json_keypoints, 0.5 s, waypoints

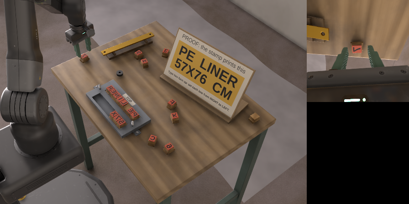R 403 280 60, 0 -1 -100, -98 -18 0, 44. Base. Camera -72 -870 1114, 39 53 -75, 81 -59 0
{"arm": {"points": [403.3, 281.3, 180.1, 434.9, 285.7, 60.1, 372.0, 274.4, 60.1]}, "base": [0.0, 0.0, 0.000]}

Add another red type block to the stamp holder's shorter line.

{"arm": {"points": [405.4, 288.9, 173.5, 437.0, 294.1, 53.5, 374.2, 282.4, 53.5]}, "base": [0.0, 0.1, 0.000]}
